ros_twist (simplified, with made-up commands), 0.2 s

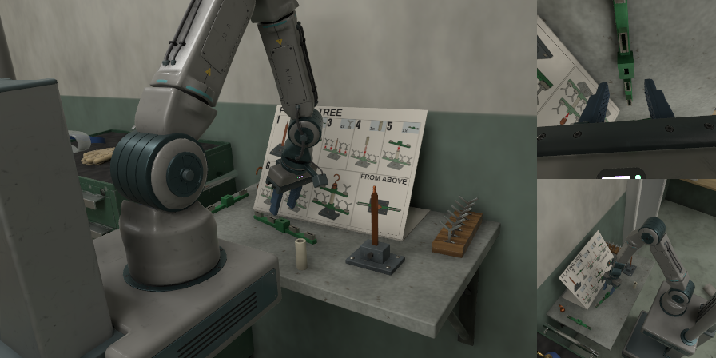R 458 80 65, 9 41 -91, -97 22 1, 44. Base. Camera -352 -546 477, 73 60 -32, 61 -79 -8

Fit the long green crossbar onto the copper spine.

twist: {linear: {x: -0.002, y: 0.003, z: -0.090}, angular: {x: 0.00, y: 0.00, z: -0.05}}
gripper: {position: 0.044}
cmd_vel: {linear: {x: 0.000, y: 0.000}, angular: {z: 0.00}}
